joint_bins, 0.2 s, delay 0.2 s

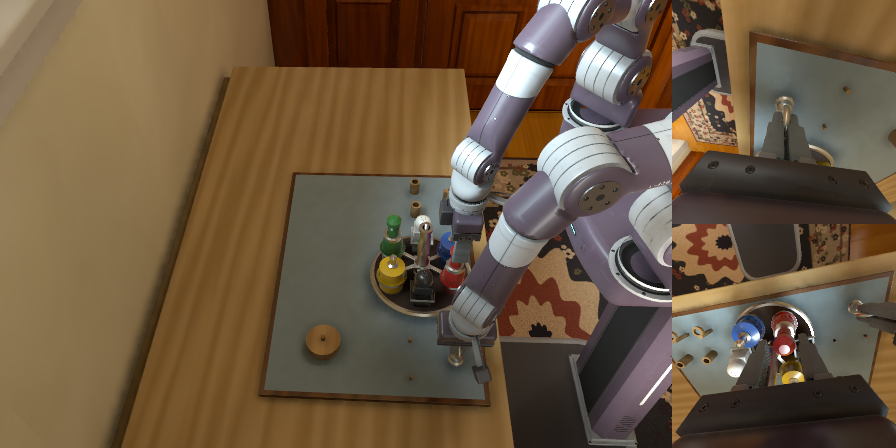R joints -41 12 52 86 0 30 41, 334 46 959, 0 1 -100, 0 100 1, 40. L joints 14 9 74 83 38 21 -141, 338 208 870, 0 -23 -97, 100 -1 0, 9. Torso joints 779. Base. Camera 506 795 1873, 5 -66 -75, -100 -5 -3

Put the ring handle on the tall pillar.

147 117 127 137 128 130 109 110 109 113 109 149 121 134 162 0 128 128 128 128
